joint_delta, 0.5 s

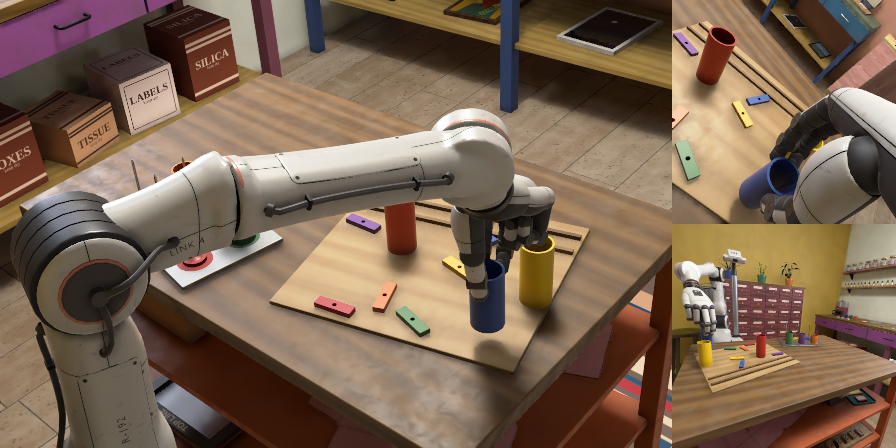R joints 26 -5 107 12 60 -67, 554 -148 128, -1 0 -100, 98 21 -1, 38, tips 21 35 176, 34 94 178, 8 95 178, -14 60 80, -31 59 72. Torso joints 351. Base. Camera -312 -599 902, 64 51 -57, 57 -82 -10

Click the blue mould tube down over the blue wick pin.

R365448485418529636485t503535489i497483495m500483493r500501500l501500500 B500500500
